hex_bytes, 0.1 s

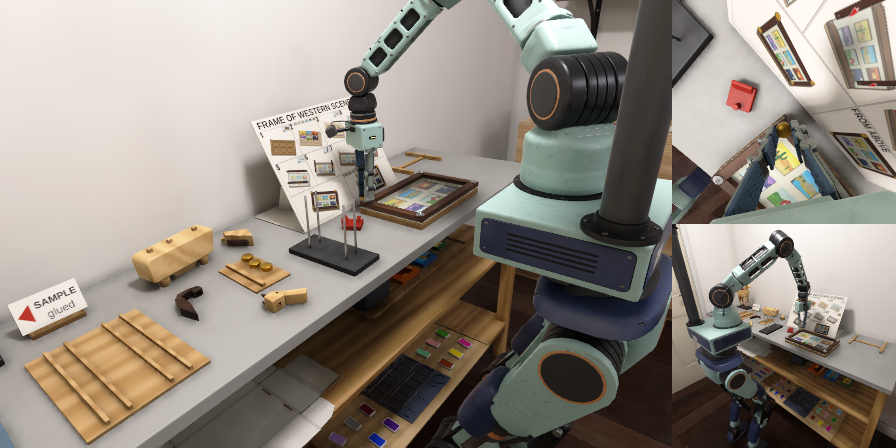R 52 415 1111, 0 100 0, -39 0 92, 24. Base. Camera 477, -3 41 91, 100 6 0

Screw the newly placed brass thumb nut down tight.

8008008007FF803AD5FFF800800800
